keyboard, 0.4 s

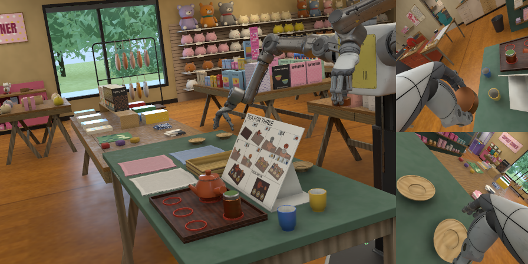R 92 530 2438, -2 100 2, -70 -2 72, 104, tips 8 -15 130, 25 115 134, 7 118 133, -11 118 129. L 441 240 1358, -1 100 0, 53 0 85, 51, tips 13 -15 134, 25 -82 135, 7 -83 135, -11 -47 60. Base. Camera 593, -2 21 98, 99 11 0

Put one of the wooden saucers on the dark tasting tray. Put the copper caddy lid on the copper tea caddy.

R> d1 f20 L> x15 thumb -1 0 0
